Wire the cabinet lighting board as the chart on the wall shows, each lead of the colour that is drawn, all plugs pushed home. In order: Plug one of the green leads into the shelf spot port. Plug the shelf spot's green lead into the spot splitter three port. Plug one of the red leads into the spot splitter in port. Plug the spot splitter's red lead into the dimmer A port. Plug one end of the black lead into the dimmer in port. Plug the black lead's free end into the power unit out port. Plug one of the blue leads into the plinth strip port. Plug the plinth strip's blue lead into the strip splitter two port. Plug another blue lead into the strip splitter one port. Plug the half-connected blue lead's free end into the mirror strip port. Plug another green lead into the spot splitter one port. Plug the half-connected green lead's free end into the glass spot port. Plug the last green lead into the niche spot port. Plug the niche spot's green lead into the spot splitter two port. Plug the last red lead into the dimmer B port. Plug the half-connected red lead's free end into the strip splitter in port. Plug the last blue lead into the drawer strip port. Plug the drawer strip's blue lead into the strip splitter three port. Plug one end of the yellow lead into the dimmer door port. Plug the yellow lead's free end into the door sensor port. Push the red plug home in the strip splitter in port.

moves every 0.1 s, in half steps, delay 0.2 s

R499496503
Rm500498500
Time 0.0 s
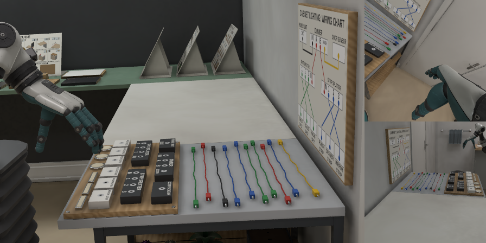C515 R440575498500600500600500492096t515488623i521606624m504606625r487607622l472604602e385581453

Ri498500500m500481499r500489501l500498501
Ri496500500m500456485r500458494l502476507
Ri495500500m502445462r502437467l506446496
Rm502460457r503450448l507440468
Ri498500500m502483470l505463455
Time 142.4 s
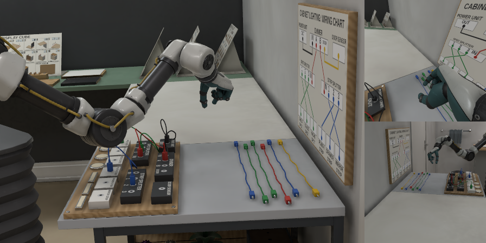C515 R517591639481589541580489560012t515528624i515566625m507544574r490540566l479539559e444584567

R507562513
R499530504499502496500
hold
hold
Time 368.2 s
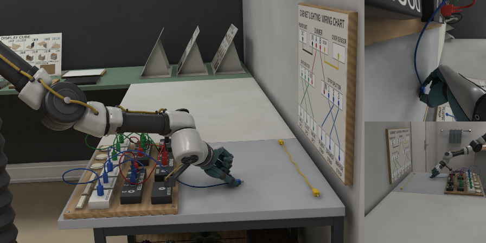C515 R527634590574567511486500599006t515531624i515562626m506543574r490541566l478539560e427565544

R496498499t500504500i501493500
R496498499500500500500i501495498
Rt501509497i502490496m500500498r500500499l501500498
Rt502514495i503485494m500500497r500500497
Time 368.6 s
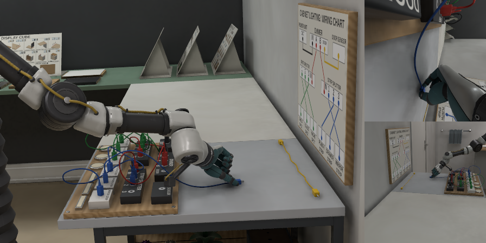C515 R527634591574567511485500599003t515533625i516559627m506543574r490541566l478539560e426565544

Rt502515495i503484494m500500497l501500497
R495496498i503483494m500500497r500500497
R492484496m500500497r500500497l501500497
R489468498m500500497
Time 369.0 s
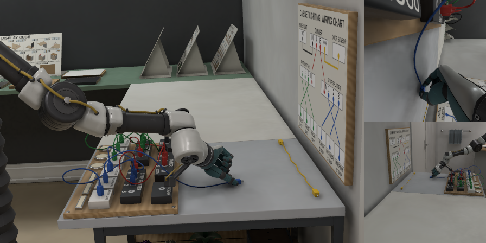C515 R527634591574567511485500599001t515535624i516558626m506544571r490541563l479539558e427565544

R484444497503502503500t501512496i501486495m500500497r500500497l500500498
R480424497507502508500t501508498i500491497m500500497l500500498
R478396491517502517500t501507498i501492498m500500497r500501497
R474374488526500527500t502509497i502491497l500501498
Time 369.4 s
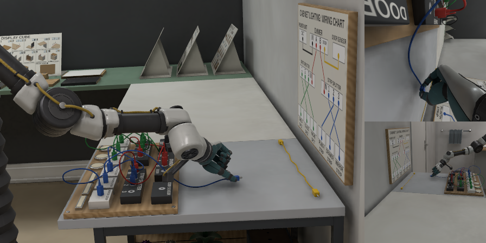C515 R526629590573567511486499599001t515535624i516557626m506544568r490540560l479539555e423568539

R475360483534498537500t502511497i502489496m500501498
R471356483538496546500t502512496i502488495m500501498r499501499
R463358479536496553500t502514496i502487495l500501499
R449364476532498559500t502515495i502486495r500501499
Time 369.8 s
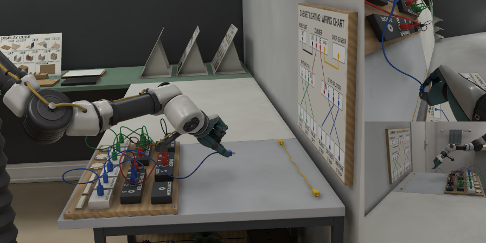C515 R521608588562576521488483598001t515534624i516557626m506544565r490541557l479540552e423565523

R427386469521500565500t502516495i502485495m500500499r500501499l500501499
R411412464510502569500r500501499
R401444461500504572500t502515495
R399468461493504575500
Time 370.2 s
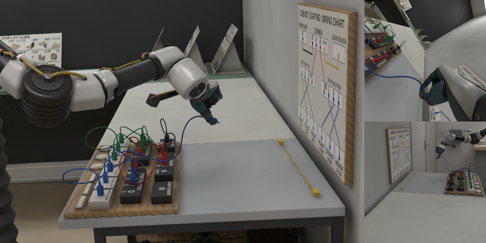C515 R511585584532587537498461592001t515535624i516557626m506545563r490542556l478541551e429548506

R400490463488506574500
R400506463485508571500
R399530461484512569500
R401552461486516569500
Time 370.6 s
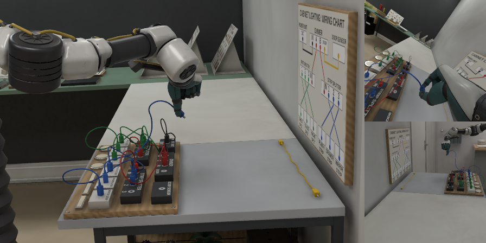C515 R491578577490594534518468593001t515535624i516557626m506545563r490543556l478542551e429530492

R411582464491526558500
R424604465495536546500
R441614472497536533500t502513496i502486495
R458606479498530524500t502514495i502485494
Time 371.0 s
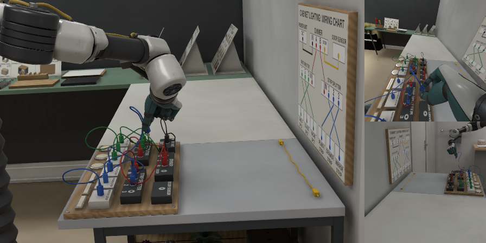C515 R471588570454584530537488592001t515535624i516558626m506545563r490543556l478542551e429518488

R473590489498518518500t502515495i503484494
R483572495498508511500
R492556501
R497546503t502511497i501489496
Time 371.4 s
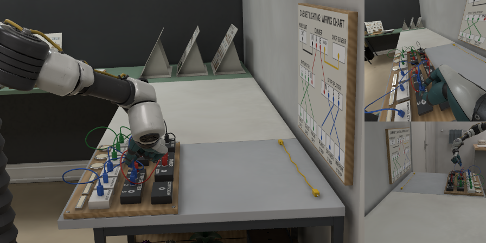C515 R462608565446575539556498583001t515535624i516557626m507545563r490543556l478542551e422531485

R499528503t501507498i500493497
Rm500500501r500500501l500500501
Ri501492498m500500502
hold
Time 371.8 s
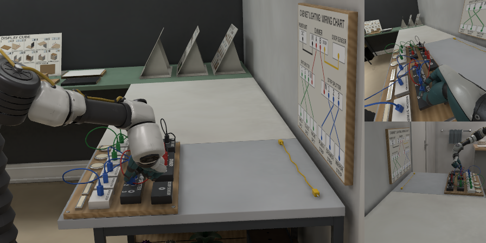C515 R461618565445574539557500582002t515534624i516558626m506545563r490543556l478542551e416545488

hold
hold
hold
hold
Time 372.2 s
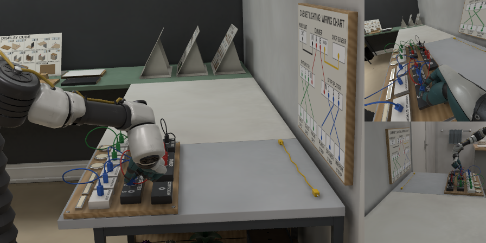C515 R461618565445574538557500582002t515534624i516558626m507545564r490543557l478542552e416545488

R500500500503500497500
R502504499506500494500
R500508500
R501506502
R499504503
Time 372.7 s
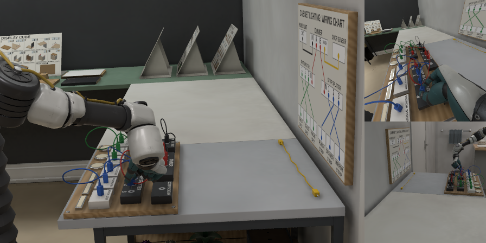C515 R461618565446574540557497582002t515534624i516558626m507545565r490543557l478542552e416545488

R499502503
R498504501
R498504501
R498504501
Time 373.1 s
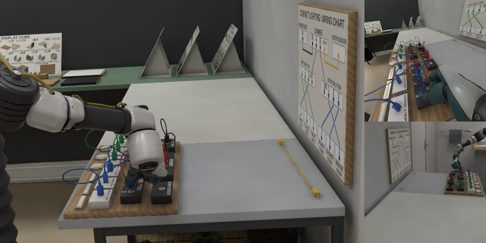C515 R461620565447574541557496582002t515534624i516558626m507545565r490543557l478542552e415547489

R498504501t501509498i502490497
R498504501t500510497i502488496m500500499l501500500
Rt500511496i502487495r500500499
Rt500513496i502486495l500500499
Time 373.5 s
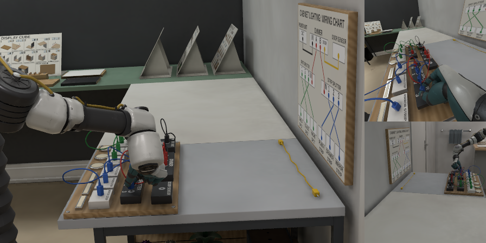C515 R461621565447574541557496582002t516535624i516558626m507545565r490543557l478542552e415548489

Rt500515495i502485494m500500499l500500499
hold
hold
R498504501t502522492i504479491
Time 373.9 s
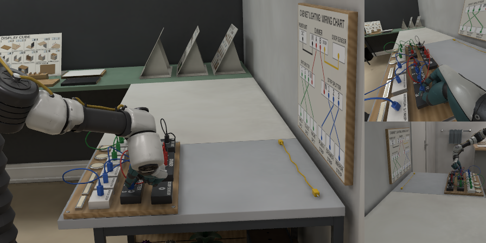C515 R462621565447574541557496582002t516534624i516557626m507545564r490543556l478542551e415548489

R496508501t502526490i505475489
R496512501t502526489i505475488
R496514499
R497514499i505474488
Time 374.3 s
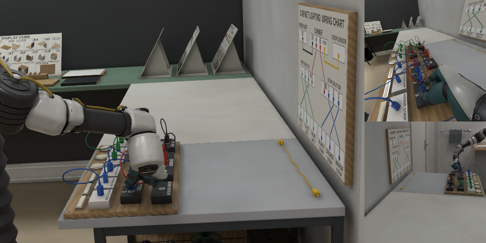C515 R461621565447574541557496582001t516535624i516557626m507545563r490542556l478542551e415548490

R496516499
R496518499
R496518499
R496514499t500524490
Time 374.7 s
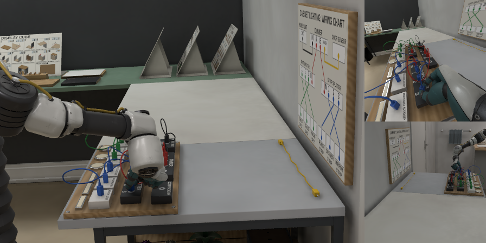C515 R461623565447574541557496582000t517536624i516557626m507545563r490542556l478542551e414550491

hold
R493512498497500499500
R495512498
hold
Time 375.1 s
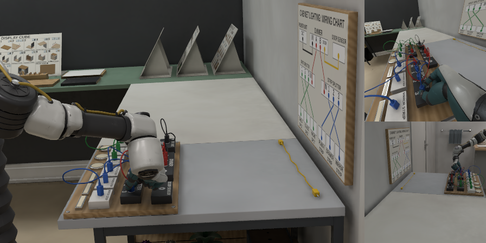C515 R461623565447574541557495582000t518536624i516558626m507545563r490542556l478542551e414551491

R497512499
hold
hold
R496512499
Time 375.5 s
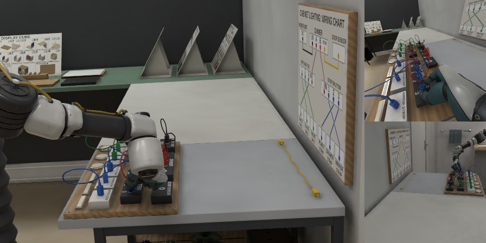C515 R462623565447574541557495582000t518536624i516558626m507545563r490542556l478542551e414551491

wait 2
R497504499t500513496i502486495
R498498501t500499500i500499500
R498496501t500498500i500502500
Rt500496500i500503500
Rt499493500i499508499m500500502r500499502l500499501
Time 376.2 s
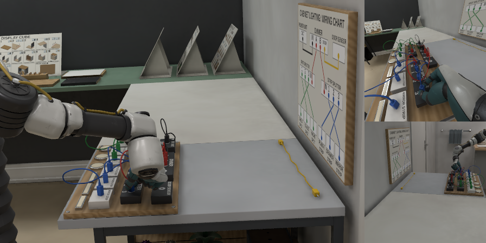C515 R462623565447575541557496582002t518535624i516559626m507545563r490542556l478542551e414550491

Rt498493500i499507499m500501504r500497503l500500503
Rt498497500i499504499m500500505r500498506l500499503
R500492500t498499500m500497506r500499504l501498506
R512468492i500499500m500497505r500500503
